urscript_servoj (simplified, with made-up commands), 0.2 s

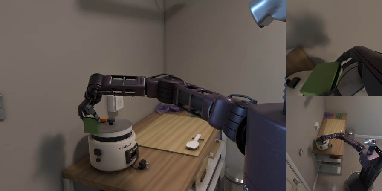R joints 106 67 -104 62 -121 70 -157, 523 -590 266, -21 -35 -91, 86 -51 -1, 46, tips 12 -1 105, 12 78 105, 5 37 53, -9 35 47, -18 35 43. Torso joints 690. Base. Camera 354 397 588, -5 -97 -22, -100 6 -3
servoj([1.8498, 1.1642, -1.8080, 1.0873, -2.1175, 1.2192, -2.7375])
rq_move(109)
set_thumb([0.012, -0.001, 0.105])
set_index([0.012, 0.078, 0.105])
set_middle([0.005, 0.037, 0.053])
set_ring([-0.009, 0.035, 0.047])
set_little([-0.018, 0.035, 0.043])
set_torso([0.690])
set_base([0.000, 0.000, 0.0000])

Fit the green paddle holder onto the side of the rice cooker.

servoj([1.7895, 1.1761, -1.8193, 1.1073, -2.1349, 1.1673, -2.6865])
rq_move(158)
set_thumb([0.014, 0.020, 0.105])
set_index([0.014, 0.059, 0.106])
set_middle([0.005, 0.038, 0.053])
set_little([-0.018, 0.034, 0.043])
set_base([0.000, 0.000, -0.0002])
